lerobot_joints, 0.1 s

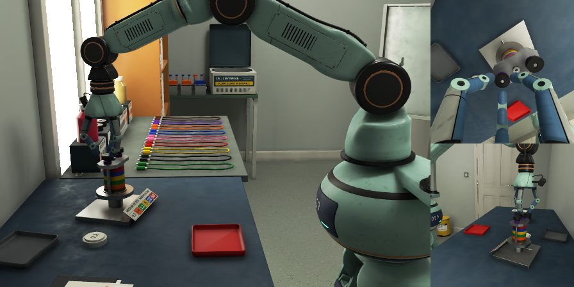R joints 12 52 59 0 65 154, 637 -143 183, 0 -1 -100, -97 -24 0, 33, tips 0 -24 147, 21 12 147, -22 13 147. Torso joints 319. Base. Camera 416 1029 516, -5 -96 -26, -100 5 0
{"j1.pos": 12.5, "j2.pos": 51.6, "j3.pos": 59.4, "j4.pos": 0.4, "j5.pos": 64.8, "j6.pos": 153.6, "grip.pos": 23, "thumb_x.pos": 0.0, "thumb_y.pos": -24.2, "thumb_z.pos": 146.6, "index_x.pos": 21.0, "index_y.pos": 12.0, "index_z.pos": 146.9, "middle_x.pos": -22.1, "middle_y.pos": 12.8, "middle_z.pos": 146.5, "t1.pos": 319.3, "forward.pos": 0.0, "left.pos": 0.0, "turn_left.pos": 0.0}

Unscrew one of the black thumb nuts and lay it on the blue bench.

{"j1.pos": 12.4, "j2.pos": 52.1, "j3.pos": 60.6, "j4.pos": 0.4, "j5.pos": 63.1, "j6.pos": 153.7, "grip.pos": 17, "thumb_x.pos": 0.0, "thumb_y.pos": -19.2, "thumb_z.pos": 146.6, "index_x.pos": 16.0, "index_y.pos": 9.0, "index_z.pos": 146.9, "middle_x.pos": -18.1, "middle_y.pos": 10.8, "middle_z.pos": 146.5, "t1.pos": 319.3, "forward.pos": -0.1, "left.pos": 0.0, "turn_left.pos": 0.0}
